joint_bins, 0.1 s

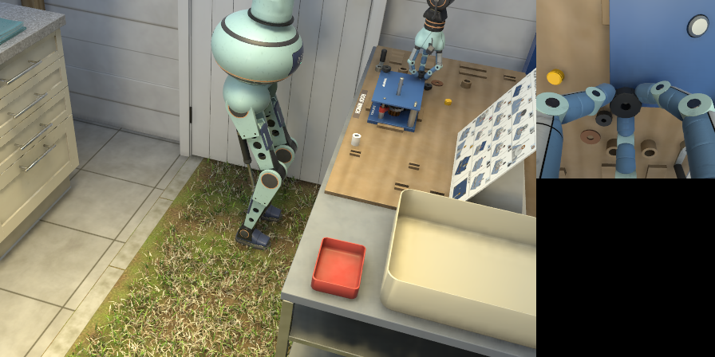R joints 15 37 91 2 47 -169, 522 -145 953, -1 0 -100, -89 46 1, 22, tips 0 -19 146, 16 9 147, -17 10 146. Torso joints 310. Base. Camera 460 -1946 1755, -18 79 -59, 96 27 8

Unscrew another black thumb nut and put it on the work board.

128 128 128 128 128 133 17 128 125 129 132 130 129 124 130 129 128 128 128 128
